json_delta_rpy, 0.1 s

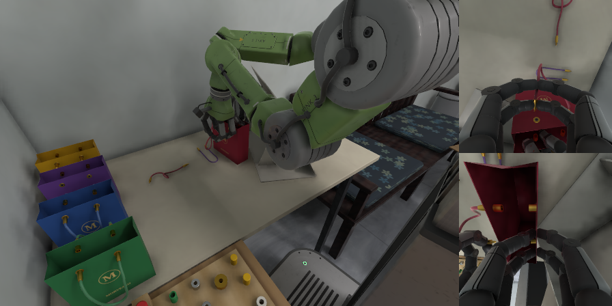R 467 -8 140, -30 1 -95, -2 -100 -1, 0, tips 18 -5 146, 18 8 146, -18 7 146, -18 -6 146. L 469 98 125, 17 0 -99, 98 -3 17, 0, tips 18 9 130, 18 -4 131, -18 -9 131, -18 9 130. Base. Camera -17 477 509, 60 -54 -59, -67 -74 -2

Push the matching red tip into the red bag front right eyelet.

{"left": {"thumb": {"thumb_x": -0.8, "thumb_y": -1.2, "thumb_z": -0.8}, "index": {"index_x": 0.0, "index_y": 1.1, "index_z": -0.9}, "middle": {"middle_x": 0.0, "middle_y": 1.0, "middle_z": -1.0}}}
